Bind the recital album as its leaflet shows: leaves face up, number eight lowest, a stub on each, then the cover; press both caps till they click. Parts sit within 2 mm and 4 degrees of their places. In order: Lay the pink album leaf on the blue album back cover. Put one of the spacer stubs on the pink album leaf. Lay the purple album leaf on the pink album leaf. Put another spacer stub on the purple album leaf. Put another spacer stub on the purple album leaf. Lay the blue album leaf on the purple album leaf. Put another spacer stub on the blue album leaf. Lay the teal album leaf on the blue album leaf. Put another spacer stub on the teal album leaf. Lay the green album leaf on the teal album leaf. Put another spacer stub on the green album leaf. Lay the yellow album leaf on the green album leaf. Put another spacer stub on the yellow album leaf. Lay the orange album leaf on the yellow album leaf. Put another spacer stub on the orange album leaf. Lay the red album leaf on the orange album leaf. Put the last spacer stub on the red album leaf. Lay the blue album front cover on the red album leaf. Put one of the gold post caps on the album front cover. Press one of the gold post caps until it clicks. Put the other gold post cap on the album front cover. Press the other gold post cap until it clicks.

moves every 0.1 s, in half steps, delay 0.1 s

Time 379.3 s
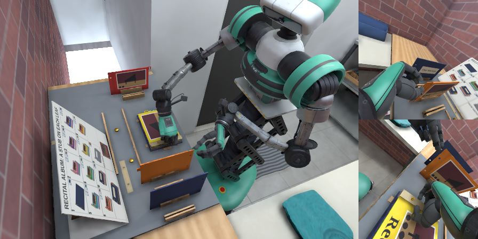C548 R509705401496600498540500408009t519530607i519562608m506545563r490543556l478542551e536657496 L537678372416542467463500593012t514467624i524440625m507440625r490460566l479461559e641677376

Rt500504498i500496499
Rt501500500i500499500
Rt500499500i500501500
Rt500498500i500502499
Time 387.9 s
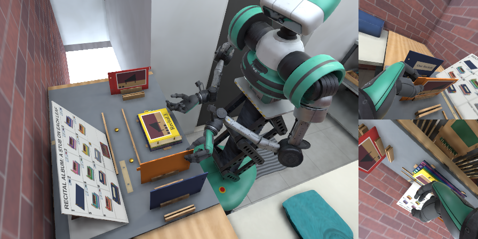C548 R508679443420450468453587482026t515526625i524567625m506567625r490540566l479539560e584672539 L527683368416542467463500593000t515461625i524447626m506446625r490460565l478461559e634678376

Lt503476489r500500497l501499497
Lr500500497
Lr500500497l500500498
Lr500500497l500500498
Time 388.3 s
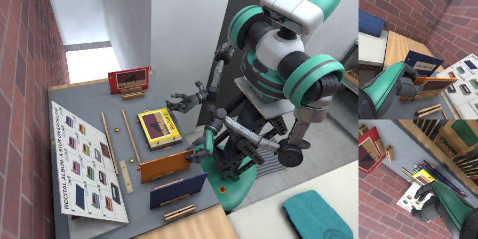C548 R508679443420450468453587482026t515526625i524567625m506567625r490540566l479539560e584672539 L527683368416542467463500593000t514460624i523447625m505446625r490460561l479460555e634678376

L500484500
L500456500r500499498l500499498
L500430500
L501416501e477498497
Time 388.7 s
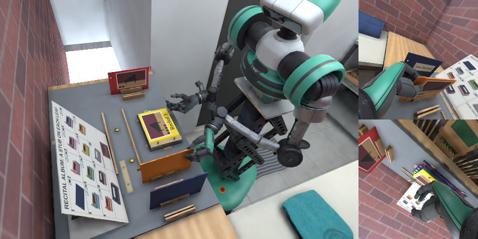C548 R508679443420450468453587482026t515526625i524567625m506567625r490540566l479539560e584672539 L527679368416542467463500593000t514460624i522446625m505446624r490460558l479460553e633678376

L491416505506508500500m500510495r499499499l500499499e473496492
L474424511516524499500e476494490
L457444519524540499500e482494487
L446472527531552501500t503476489r500499499e490494484
